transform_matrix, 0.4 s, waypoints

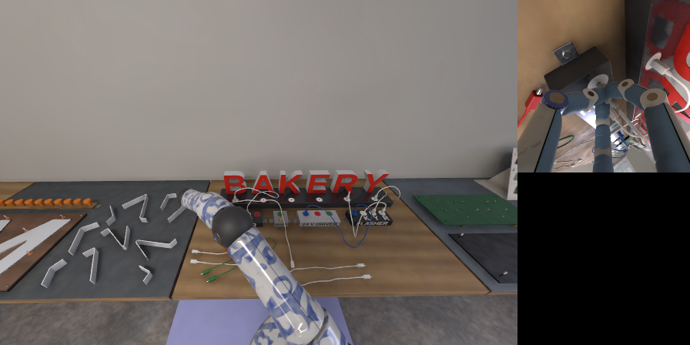R 616 297 60, 41 -46 -79, 52 -59 61, 2, tips 0 -4 142, 11 4 145, -11 5 144. Base. Camera 27 149 715, 82 -2 -58, -2 -100 0
matrix: 0.749 0.522 0.407 0.616 0.662 -0.592 -0.460 0.297 0.001 0.614 -0.789 0.060; gripper: 0.002; thumb: 0.000 -0.004 0.142; index: 0.011 0.004 0.145; middle: -0.011 0.005 0.144
base: 0.000 0.000 0.000

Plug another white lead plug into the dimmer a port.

matrix: 0.749 0.526 0.404 0.616 0.663 -0.591 -0.459 0.297 -0.002 0.611 -0.791 0.046; gripper: 0.005; thumb: 0.000 0.001 0.139; index: -0.015 -0.004 0.127; middle: 0.015 -0.003 0.127
